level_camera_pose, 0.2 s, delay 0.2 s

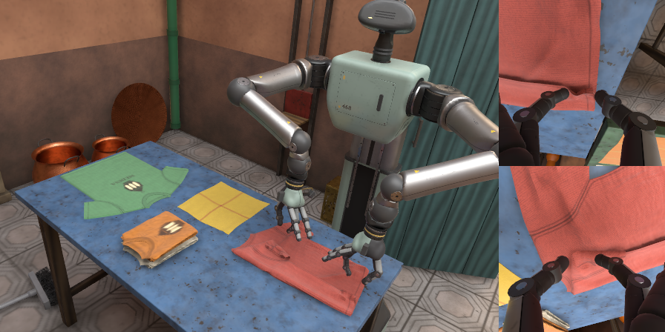R 175 839 1106, -11 98 -16, 52 -8 -85, 34, tips 0 -26 145, 23 102 129, 0 25 147, -23 102 129. L 376 845 885, -15 98 -10, 81 6 -58, 33, tips 0 26 145, 23 -102 129, 0 -25 147, -23 -102 129. Base. Camera 1716, 3 48 87, 100 -6 0
R544710526489598484552492415034t500500500i500500500m500500500r500500500 L594711471485598490581506442033t500500500i500500500m500500500r500500500 B500500500

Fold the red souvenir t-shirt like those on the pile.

R547710528488598486550493414035r500501499 L595711475485598490581506442034
